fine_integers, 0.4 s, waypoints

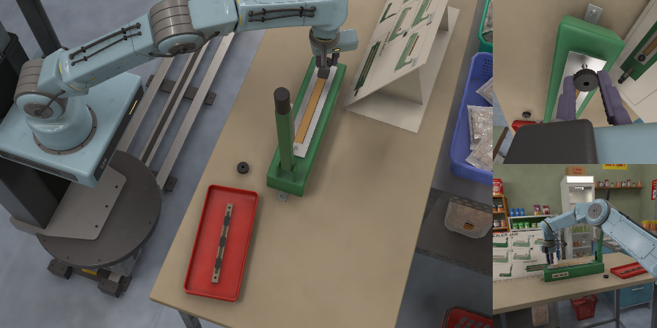R 648 301 107, 0 0 -100, 88 48 0, 26. Base. Camera 823 -599 1329, -18 42 -89, 94 34 -3
64765,30058,10734,-15966,-27040,-66,2647,0,0,0

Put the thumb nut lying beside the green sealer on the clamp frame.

64761,30057,9774,-15970,-27035,-66,2082,0,13,0
